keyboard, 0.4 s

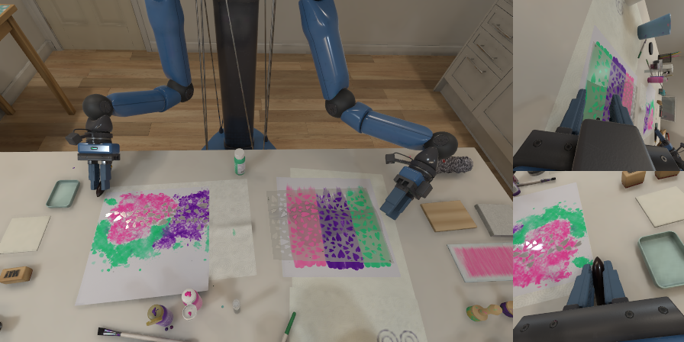R -429 657 411, 1 65 -76, -100 0 -1, 19. L 395 637 333, -56 56 -62, -68 -73 -5, 40. Camera 687, 3 81 59, 100 -4 0

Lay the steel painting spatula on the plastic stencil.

R> r33 x4 L> d15 r32 w37
